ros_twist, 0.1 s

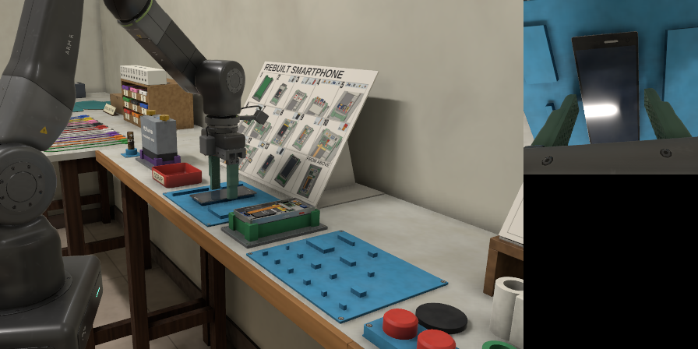R 407 238 22, 0 0 -100, 39 -92 0, 67. Camera 340 -779 333, 14 95 -27, 99 -14 0

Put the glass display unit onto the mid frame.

twist: {linear: {x: -0.007, y: -0.002, z: 0.000}, angular: {x: -0.04, y: 0.01, z: -0.03}}
gripper: {position: 0.055}
